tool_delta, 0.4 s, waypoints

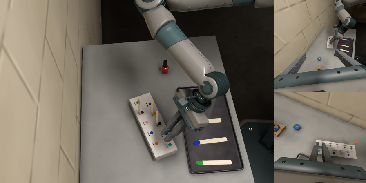R 63 1019 477, -49 85 -20, -37 0 93, 15. L 138 768 182, -49 62 62, 81 5 59, 128. Camera 1144, -3 84 54, 100 4 0

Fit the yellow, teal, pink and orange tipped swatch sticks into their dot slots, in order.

R496500507500500500485 L500500500500500500500
